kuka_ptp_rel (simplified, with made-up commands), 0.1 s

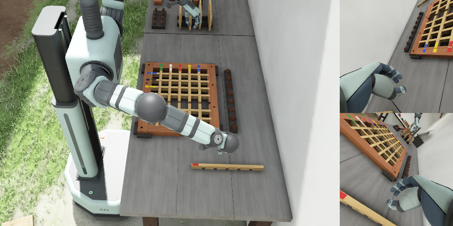R joints 122 37 14 75 -7 -55 -97, 538 -284 74, -3 0 -100, 15 99 -1, 18, tips 12 24 105, 20 54 105, 5 55 106, -9 34 56. L joints 168 34 -35 115 -16 -20 -64, 428 407 152, 0 1 -100, -91 42 0, 18, tips 12 -24 104, 20 -54 105, 5 -54 105, -8 -34 55. Torso joints 636. Base. Camera 369 -1045 1160, -2 65 -76, 100 4 1

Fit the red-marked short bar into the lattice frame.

R: PTP_REL {A1 -3.07, A2 -0.32, A3 0.77, A4 -4.78, A5 -1.43, A6 -3.64, A7 -1.44}
R: GRIP(17.8)
L: PTP_REL {A1 0.03, A2 0.03, A3 -0.05, A4 0.00, A5 -0.02, A6 -0.01, A7 -0.04}
